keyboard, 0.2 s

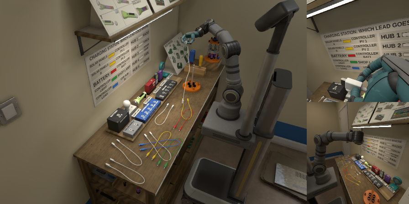R 209 519 1317, -33 50 -80, -92 0 39, 0, tips 14 32 91, 15 50 93, 5 38 52. Base. Camera 1002, 0 60 80, 100 0 0

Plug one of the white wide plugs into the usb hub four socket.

> thumb -2 0 0 middle 0 0 1
